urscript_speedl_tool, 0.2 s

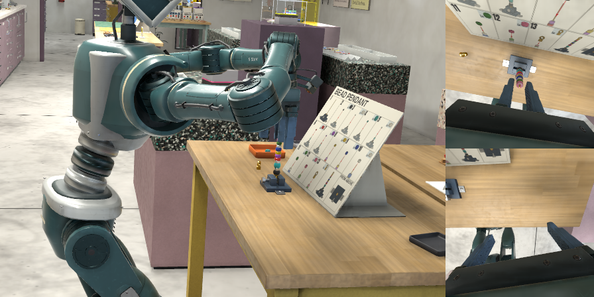R 142 329 1519, 0 100 -1, 40 -1 -92, 110. L 180 387 1807, 0 100 0, 19 0 -98, 24. Base. Camera 1383, 1 23 97, 100 -6 0

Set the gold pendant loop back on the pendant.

speedl(in_tool([0.000, 0.000, 0.000, 0.00, 0.00, 0.00]), a=5) # right
rq_move(0) # right
speedl(in_tool([-0.001, 0.000, -0.019, 0.00, 0.00, -0.17]), a=5) # left
rq_move(199) # left
set_base([0.000, 0.000, 0.00])
